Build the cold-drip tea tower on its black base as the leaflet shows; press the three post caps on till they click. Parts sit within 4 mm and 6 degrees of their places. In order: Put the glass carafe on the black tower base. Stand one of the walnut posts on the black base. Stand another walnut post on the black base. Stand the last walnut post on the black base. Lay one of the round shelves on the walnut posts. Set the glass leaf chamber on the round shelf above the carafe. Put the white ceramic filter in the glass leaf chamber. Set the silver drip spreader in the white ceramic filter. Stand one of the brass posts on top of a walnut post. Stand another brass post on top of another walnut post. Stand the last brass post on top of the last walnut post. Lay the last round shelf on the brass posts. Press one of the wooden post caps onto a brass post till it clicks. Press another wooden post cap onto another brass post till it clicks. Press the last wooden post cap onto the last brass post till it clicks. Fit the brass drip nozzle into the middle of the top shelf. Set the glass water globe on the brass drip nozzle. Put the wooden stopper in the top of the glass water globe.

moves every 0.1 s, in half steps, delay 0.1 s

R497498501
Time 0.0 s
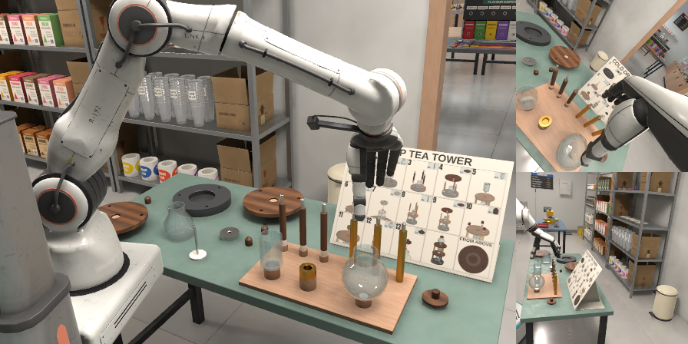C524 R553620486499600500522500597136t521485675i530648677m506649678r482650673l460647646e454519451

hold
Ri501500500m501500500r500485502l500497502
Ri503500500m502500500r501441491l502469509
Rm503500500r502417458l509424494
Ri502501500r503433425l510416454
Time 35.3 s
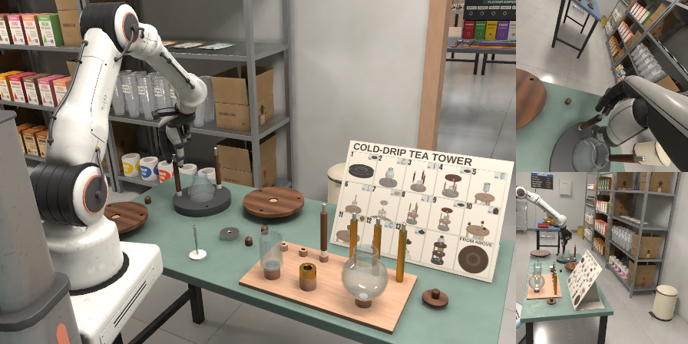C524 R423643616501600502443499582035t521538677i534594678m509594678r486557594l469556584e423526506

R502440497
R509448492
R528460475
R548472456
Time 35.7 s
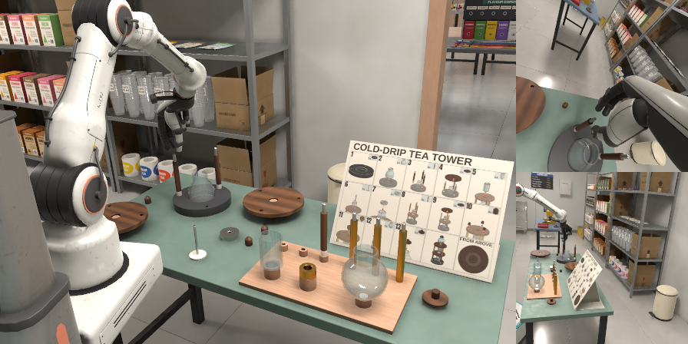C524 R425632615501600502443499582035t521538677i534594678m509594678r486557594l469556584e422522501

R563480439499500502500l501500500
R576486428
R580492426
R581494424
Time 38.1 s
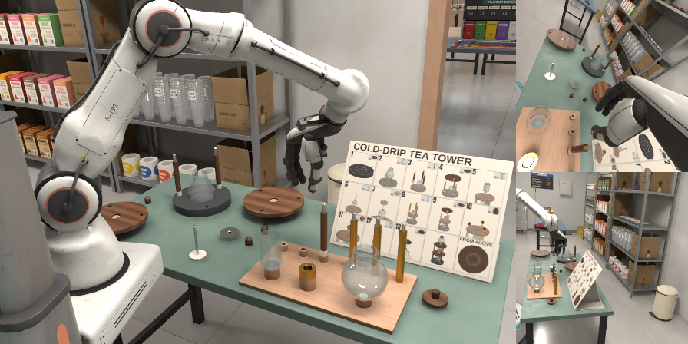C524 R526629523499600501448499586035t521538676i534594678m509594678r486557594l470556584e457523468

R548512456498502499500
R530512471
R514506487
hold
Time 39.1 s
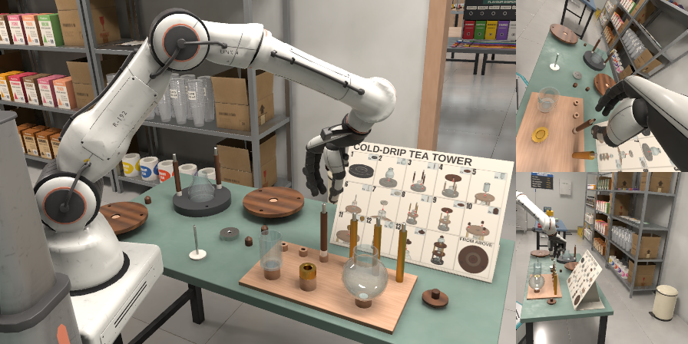C524 R536631515500600500449500586035t521538676i534594678m509594678r486557594l470556584e465529465

hold
hold
hold
R497516501t501505500i500495500m500496500
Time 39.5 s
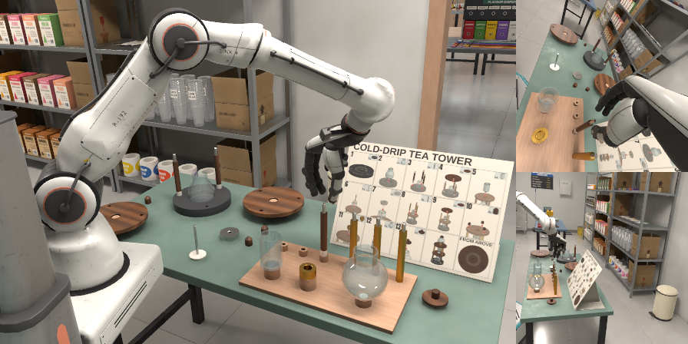C524 R536631515500600500449500586035t521538676i534594678m509594678r486557594l470556584e465529466

R497536501
R497554501t500505500i500495500m500496500
R498560499t500504500i500495500m500496500
R497554498t500503500i500495500m500496500
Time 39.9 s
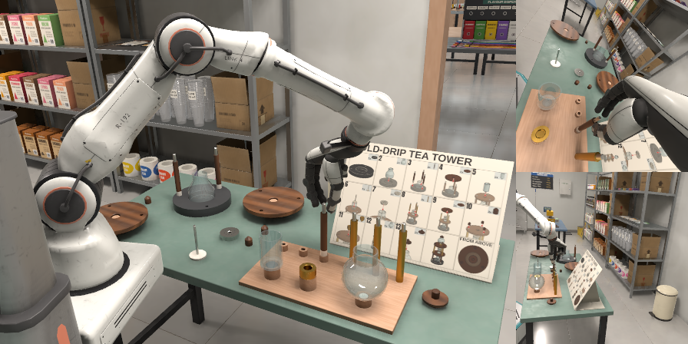C524 R536640515499600500449500586024t521544676i534589678m509590678r486557594l470556584e467531466

R497540498t500504500i500494500m500496500
R498520499t500504500i500494500m500495500
Rt500504500i500494500m500495500
Rt500504500i500494500m500495500
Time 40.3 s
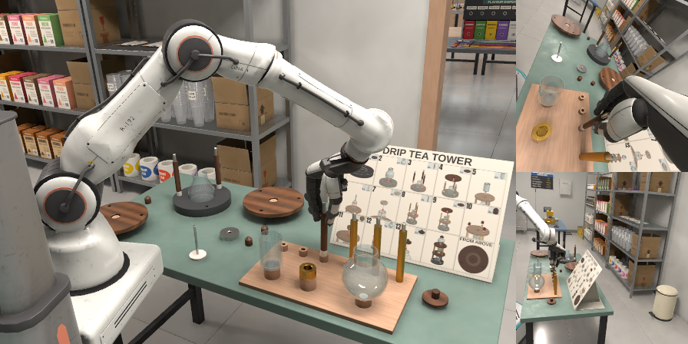C524 R536648515499600500449500586013t522548677i534581678m509584678r486557594l470556584e470534467

Rt500499500i500494500m500495500
Rt500501500i500498499m500499500
Rt501508498i499497498m500499499r500500499l500500499
Rt501515496i498496498m500497498r500500496l500500496
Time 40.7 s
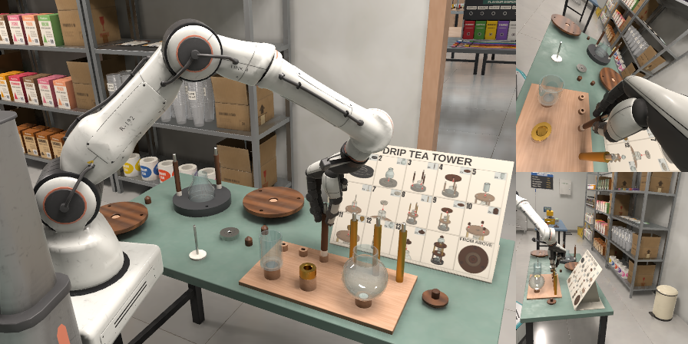C524 R536648515500600500449500586010t521548677i534577678m509581678r486557594l470556584e470534467

Rt502517495i498493498m499494497l501500496
R498494499t502515495r500500496l501501496
R498478499i498491497m499492497r500500496l501501496
R497462501r500500496
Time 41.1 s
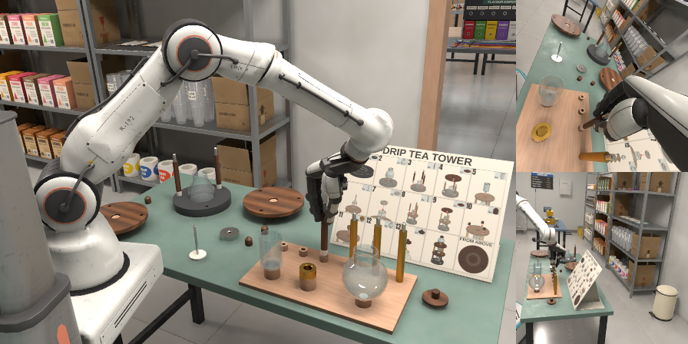C524 R536647515499600500449500586006t521552676i534578678m508581678r486557589l470556580e470534467

R495458501r500501496l500501497
R489464507m500493497r500501496l500501497
R473476523
R454484540r499501497l500501497
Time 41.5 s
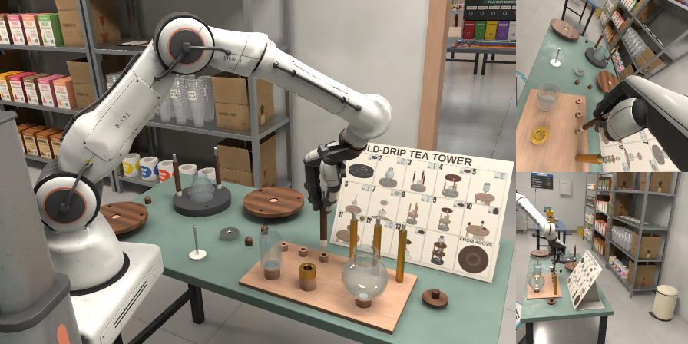C524 R534640517500600500449500586006t521551676i534577678m508581678r486558583l470558575e467531466

R436488555
R424488567r499502498l500501498
R420492571
R417494572502500501500
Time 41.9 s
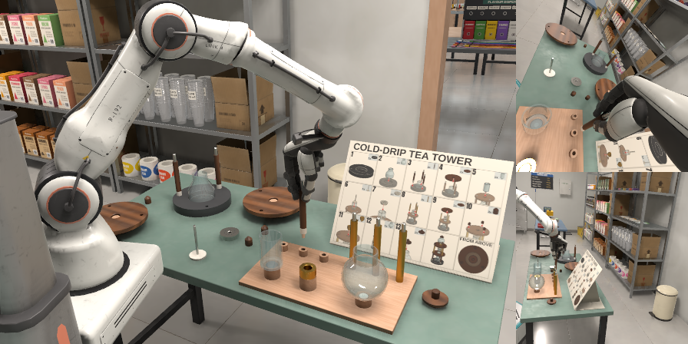C524 R520638529500600500449500586006t521551676i534577678m508581678r486559581l469559573e459525470

R418494570r500502499
R418494570
R417494572
R418496570
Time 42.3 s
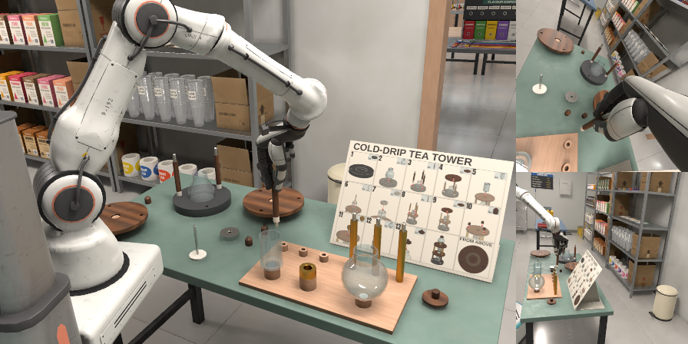C524 R502637545500600499449500586006t521551676i534577678m508581678r486561580l469559572e449520474

R417496568503502502500
R416498569
R417498568504500500500
R417500568
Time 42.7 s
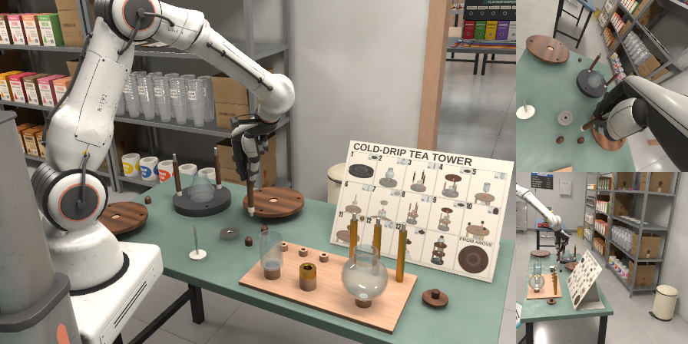C524 R484637560499600500450500586006t521551676i534577678m508581678r486561580l469559572e441517478

R417502568503500502500
R416504569505500503500
R420506571
R422506571
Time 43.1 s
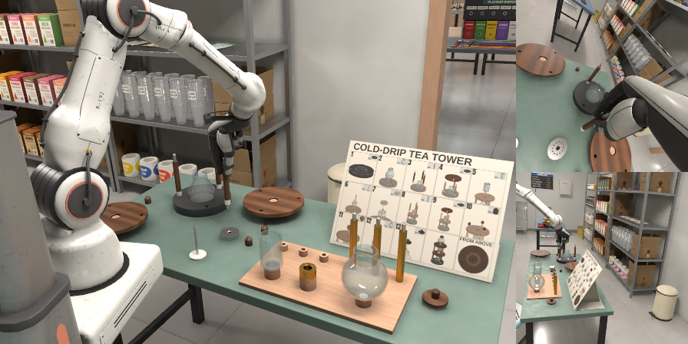C524 R466638576499600501450498586006t521551676i534577678m508581678r486561580l469559572e435516483

R429508567504498500500
R434510561
R452512546
R470512529
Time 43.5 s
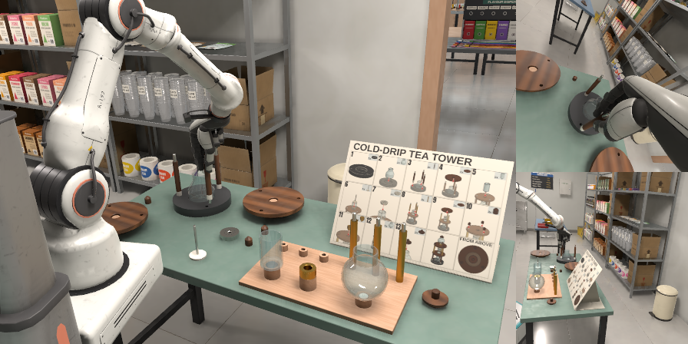C524 R451640590499600502449498586006t521551676i534577678m508581678r486561580l469559572e431518489

R486506513
hold
R501498498
hold
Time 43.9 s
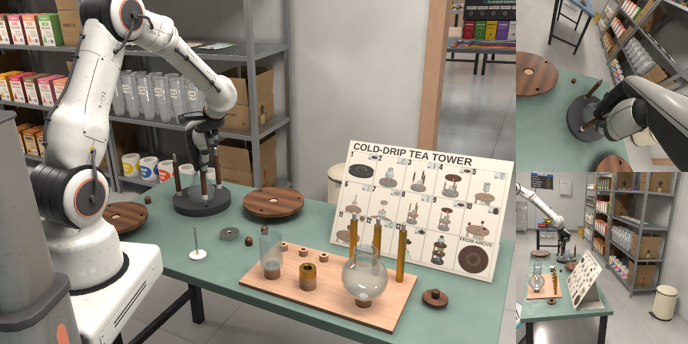C524 R448642593499600503449497586006t521551676i534577678m508581678r486561580l469559572e430519492

hold
R501498498
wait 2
R501498498
R502498497
hold
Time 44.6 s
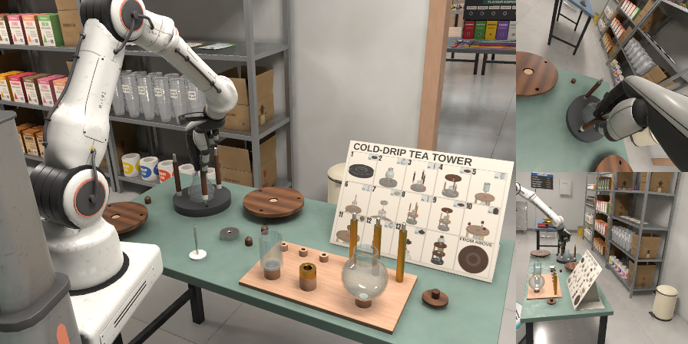C524 R449642593498600503449497586006t521551676i534577678m508581678r486561580l469559572e430519492

hold
hold
R499502497
R500506496503500499500
R500510496
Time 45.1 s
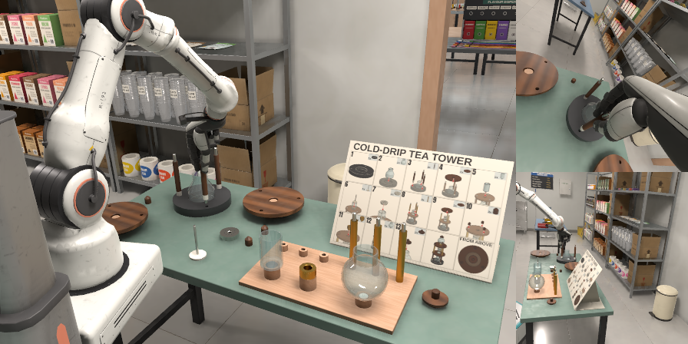C524 R449642592498600503449497586006t521551676i534577678m508581678r486561580l469559572e430519492

R499514497t501514496m500492496
R499518497
R499518497
R499516497
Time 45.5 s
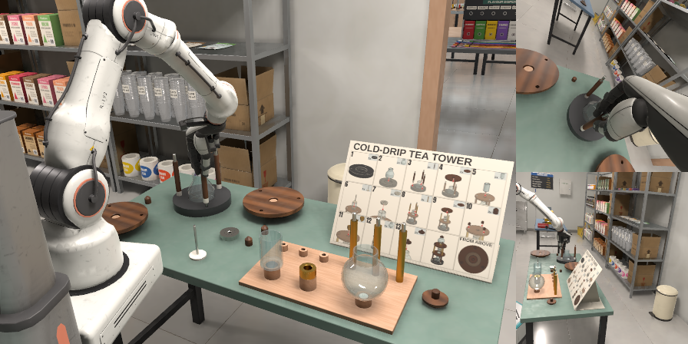C524 R449646592499600504449496586006t521551676i534577678m509580678r486561580l469559572e431520493

R499514497
R499508497
hold
hold
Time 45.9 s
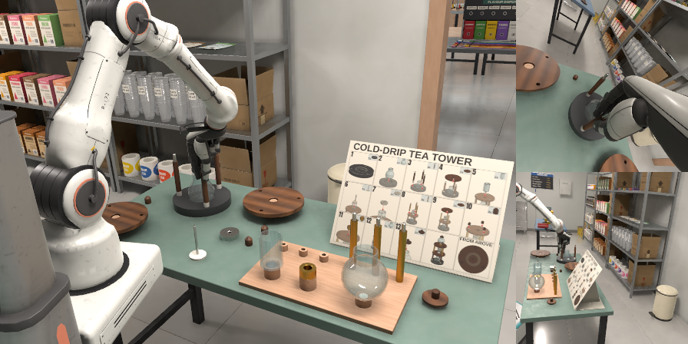C524 R449649592499600504449496586006t521551676i534577678m509580678r486561580l469559572e432521494

Rt501507498i499496498m500496498
Rt500499500i500499500m500499500
Ri500501500m500501500
Rt500499500i500502500m500502500
Rt500499500i500503500m500503500
Rt500498500i500503500m500503500
Rt500492500i500512500m500508500r500499502l501498504
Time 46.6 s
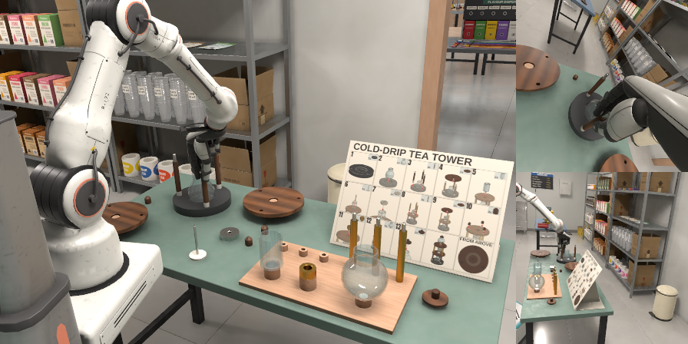C524 R449649592499600504449496586011t521549677i534579678m509583678r486561580l469559572e432521494

Ri500512500m500508500r500497509l500498504
Rm500505500r500499507l501497505
Rt501499500r500499503l501498507
Rr500500503
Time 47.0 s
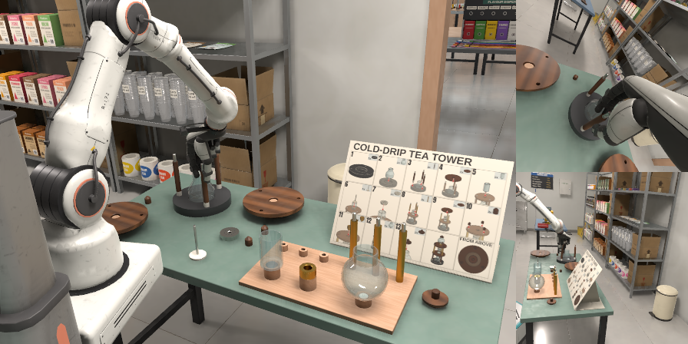C524 R449649592499600504449496586029t521541677i534591678m509591678r486559587l469557577e432521494

Rl500500505
Ri500499500r500500503
Rr500500503
Rl501500501
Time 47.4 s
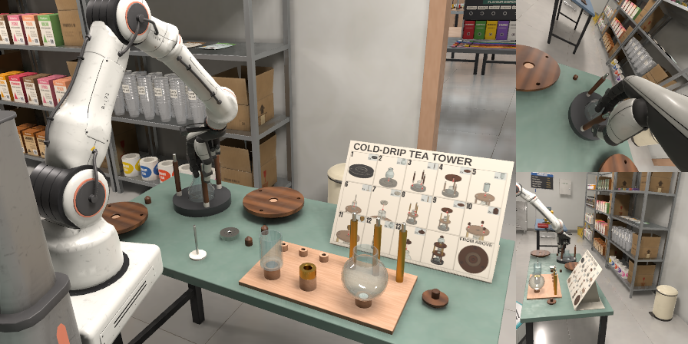C524 R449649592499600504449496586029t521541677i534591678m509591678r486558591l469555584e432521494

Rr500499502
hold
R500488500t500495500i500506500m500506500r500499501
R500472500t500489500i500511500m500511500
R499454497t500485500i500515500m500515500
R499442497t500483500i500517500m500516500
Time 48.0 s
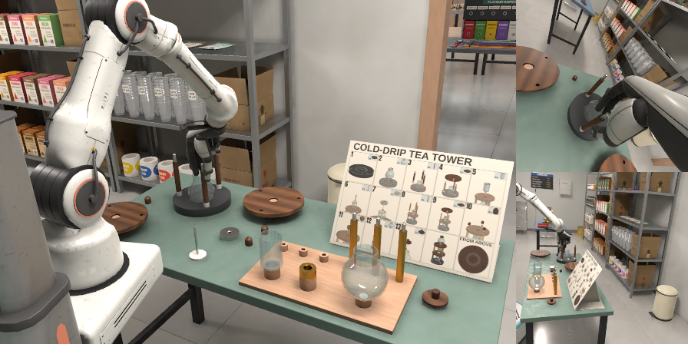C524 R449647592499600504449496586040t521536677i534597678m509597678r486557593l470555584e431520493

R501442498t500486500i500514500m500514500
R500446500
R510456503498496496500
R527468509495490493500
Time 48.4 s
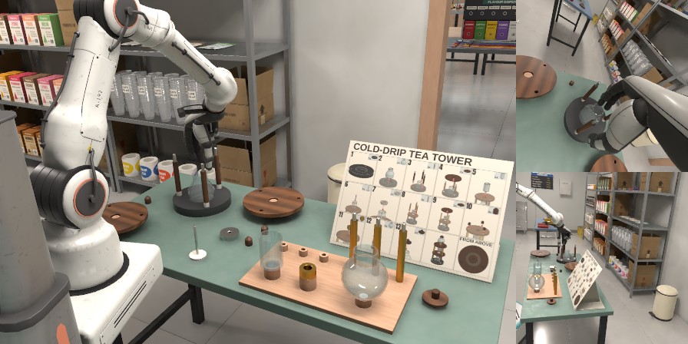C524 R449635592499600504449496586076t521518677i534615678m509616678r486557593l470555584e428517488

R547480518493484489500
R565492524489478487500
R571506525487476483500
R570522522487476483500
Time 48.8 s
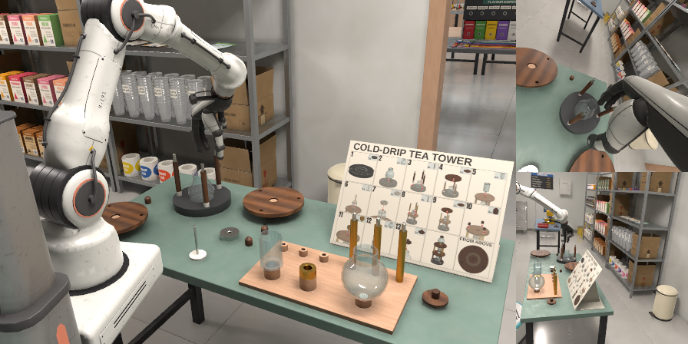C524 R459630596507600499439505579078t521517677i534616678m509616678r486557593l470555584e432520493

R567538520485476482500
R562556517485476482500
R555570513485476482500
R550582510483476481500
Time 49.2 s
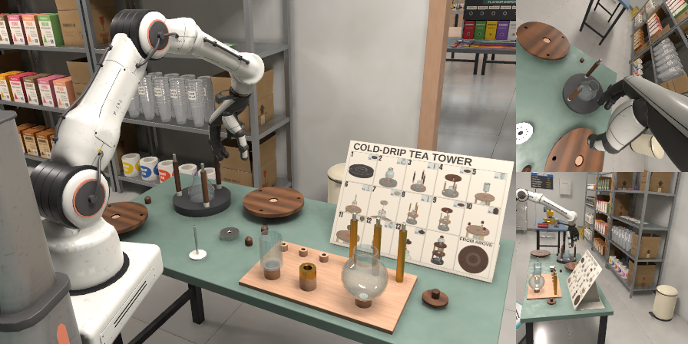C524 R475638600520598491427521565078t521517677i534616678m509616678r486557593l470555584e440532505

R543582506484476484500
R535578504486478488500
R525566501489482491500
R513548501492488493500
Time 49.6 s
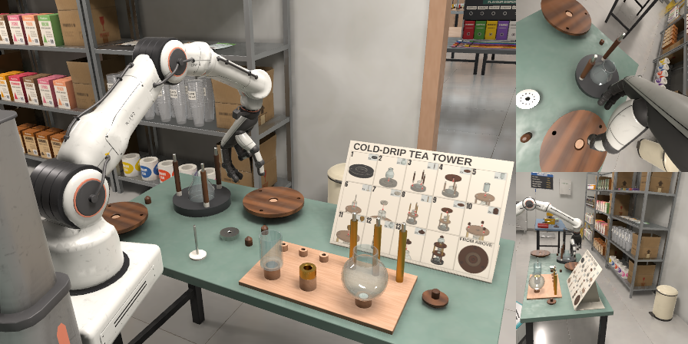C524 R485656601533593483420536548078t521517677i534616678m509616678r486557593l470555584e445548516

R506528501498494496500
hold
R499500497
hold
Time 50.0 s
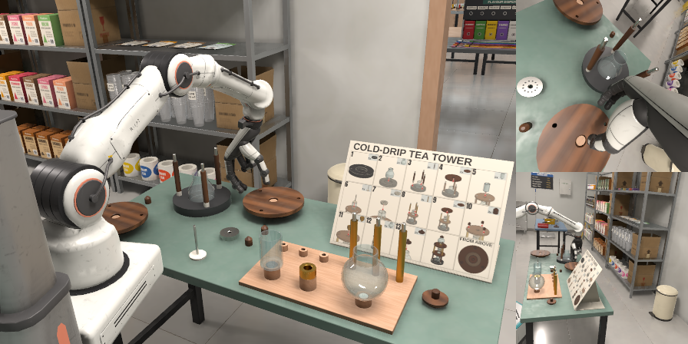C524 R488663602536591482418540542078t521517677i534616678m509616678r486557593l470555584e447554520

hold
R498516499
R498534499
R499546497
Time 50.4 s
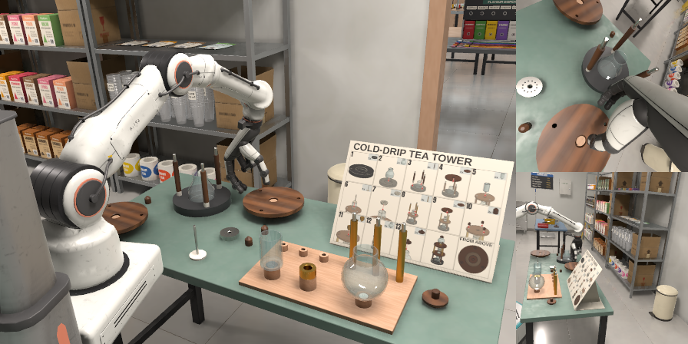C524 R488664602536592482419540542078t521517677i534616678m509616678r486557593l470555584e447555520

R503542495502500504500
R508528491505500507500
R513512489507500511500
R517502491508500514500
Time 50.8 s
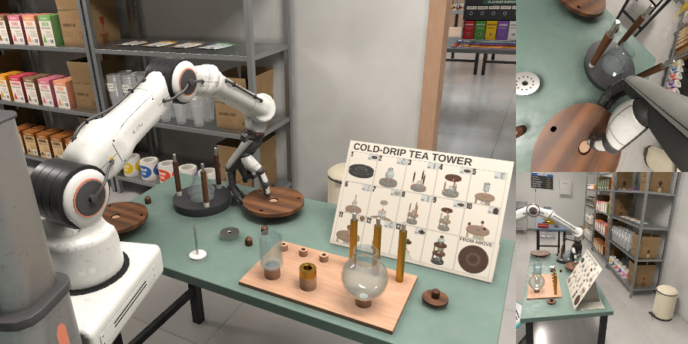C524 R488673601533593483418538542078t521517677i534616678m509616678r486557593l470555584e449559521

R517502491508500514500
R514498492508500514500
R507492495507500516500
R505490496507500516500
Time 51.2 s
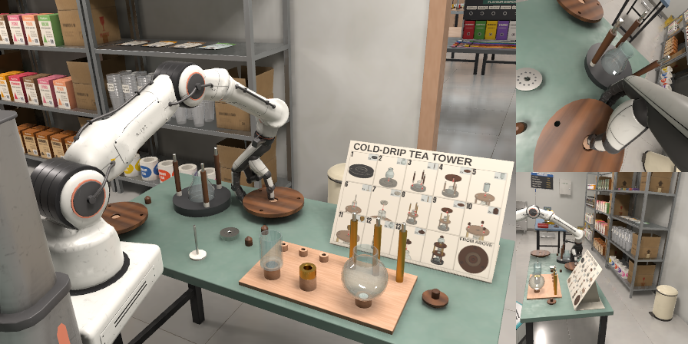C524 R491674600524597489414526544078t521517677i534617678m509617678r486557593l470555584e454561519

R506490494509500517500
R506490494509500517500
R506490494507500516500i499499499m500499500
R505492496507500516500
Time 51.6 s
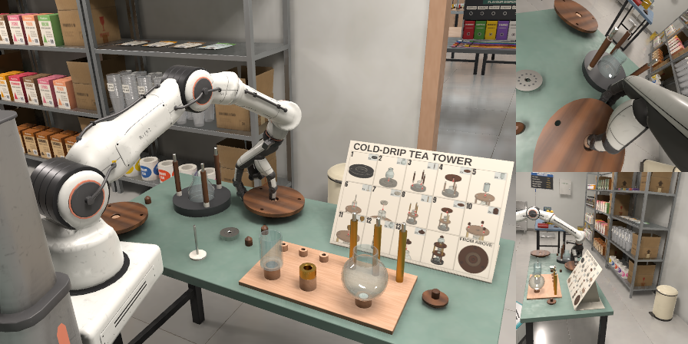C524 R492672599512599495412513545079t521516677i534617678m509617678r486557593l470555584e458563517

R505492496509500517500i500498499
R506492494509500517500m500499500
R506494494509500517500t500502500i500499500
R506494494508500518500t500502500
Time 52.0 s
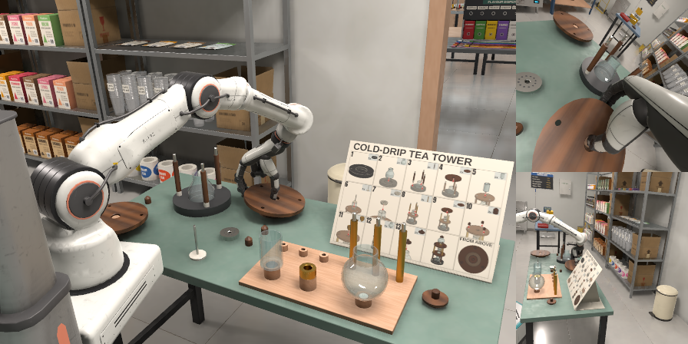C524 R492670599500600501411500545080t521516677i534616677m509617678r486557593l470555584e462567515

R506494494506500517500i500499501
R506496494507500516500t500503500i500498501
R505496496509500517500
R503496495509500517500m500498499
